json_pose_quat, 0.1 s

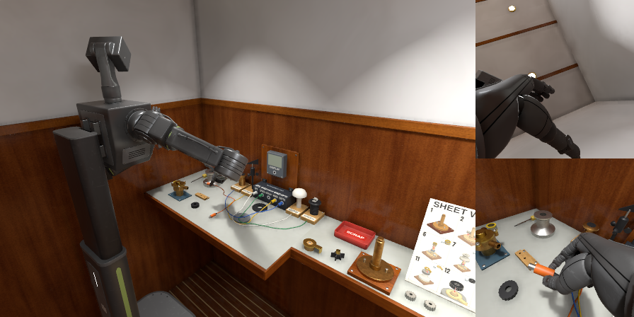R 415 -134 150, -21 53 -82, 94 33 -3, 4, tips 13 27 105, 13 50 106, 6 38 53, -8 34 48, -18 34 44. L 353 200 488, 52 50 70, 6 79 -61, 81, tips 13 10 103, 18 -89 104, 3 -90 105, -11 -90 102, -24 -88 86. Base. Camera -415 -1002 731, 72 60 -35, 63 -78 -3
{"right": {"position": [0.415, -0.134, 0.150], "rotation": [0.249, -0.556, -0.777, -0.161], "gripper": 0.004, "thumb": [0.013, 0.027, 0.105], "index": [0.013, 0.050, 0.106], "middle": [0.006, 0.038, 0.053], "ring": [-0.008, 0.034, 0.048], "little": [-0.018, 0.034, 0.044]}, "left": {"position": [0.353, 0.200, 0.488], "rotation": [0.913, -0.304, 0.245, -0.117], "gripper": 0.081, "thumb": [0.013, 0.010, 0.103], "index": [0.018, -0.089, 0.104], "middle": [0.003, -0.090, 0.105], "ring": [-0.011, -0.090, 0.102], "little": [-0.024, -0.088, 0.086]}, "base": [0.000, 0.000, 0.000]}

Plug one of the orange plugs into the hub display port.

{"right": {"position": [0.425, -0.147, 0.156], "rotation": [0.232, -0.631, -0.717, -0.186], "gripper": 0.001, "thumb": [0.014, 0.037, 0.102], "index": [0.015, 0.040, 0.103], "little": [-0.018, 0.033, 0.044]}, "left": {"position": [0.353, 0.201, 0.488]}}
